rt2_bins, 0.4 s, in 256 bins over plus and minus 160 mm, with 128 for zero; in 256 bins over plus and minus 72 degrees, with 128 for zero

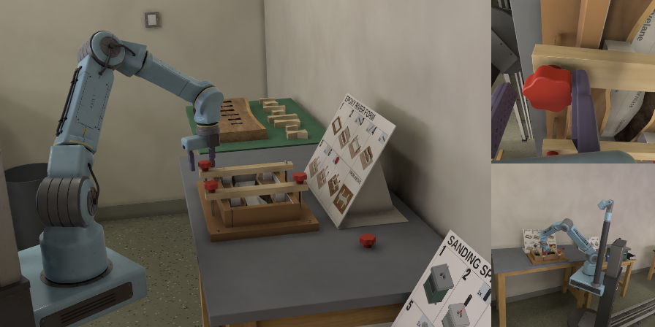R 569 111 113, 0 -1 -100, 96 -27 0, 52. Base. Camera -559 -1313 693, 63 71 -31, 74 -67 -5

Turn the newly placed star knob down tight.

0 128 128 128 128 128 129 214 128 128 128
